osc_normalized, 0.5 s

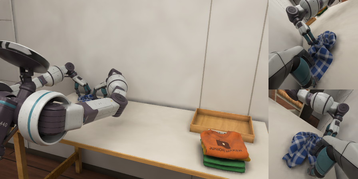R 933 67 822, 0 4 -100, -1 100 4, 50, tips 21 23 153, 30 93 154, 6 94 155. L 977 267 821, 10 -2 -99, -15 99 -4, 45, tips 20 -26 153, 30 -91 155, 6 -91 154. Base. Camera -630 -928 1487, 87 39 -30, 41 -91 3

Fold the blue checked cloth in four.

[0.000, 0.000, 0.000, 0.000, 0.000, 0.000, 0.17, 0.000, 0.000, 0.000, 0.000, 0.000, 0.000, 0.000, 0.000, 0.000, -0.089, 0.057, 0.008, -0.025, 0.116, -0.009, 0.16, 0.001, 0.006, 0.000, 0.000, 0.000, 0.000, 0.000, 0.000, 0.000, 0.000, 0.000, 0.000]
